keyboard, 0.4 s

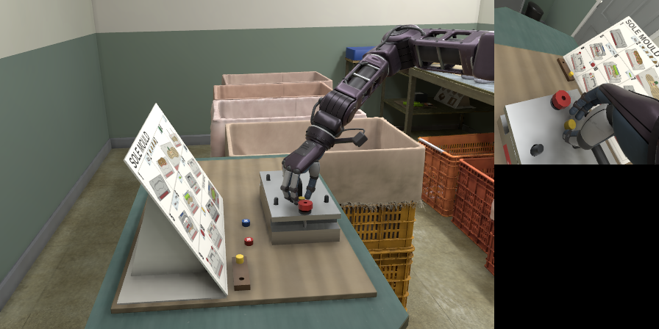R 106 391 887, -5 100 1, -83 -3 -56, 23, tips 12 21 104, 20 57 105, 6 57 105, -8 35 53, -18 34 48. Base. Camera 483, -1 34 94, 100 2 0

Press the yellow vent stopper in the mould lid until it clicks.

> a2 r12 s1 l1 x1 ring 0 -1 1 little 1 -1 2
